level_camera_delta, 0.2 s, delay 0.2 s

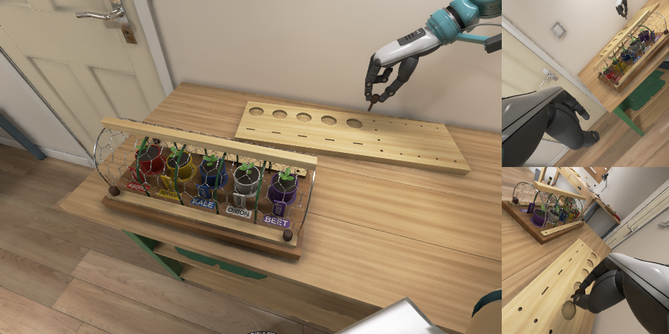R 289 272 442, 0 100 -1, -98 0 22, 4, tips 15 32 124, 16 59 125, 7 44 64. L -468 162 91, 0 100 0, -34 0 -94, 15, tips 15 -25 124, 15 -68 125, 6 -43 74. Base. Head -20 50. Camera 400, 0 77 64, 100 0 0

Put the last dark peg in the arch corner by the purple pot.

R422472438499502501496t501507498i501493498m500500500 L500500500500500500501t500500500i500500500m500500500 E501500
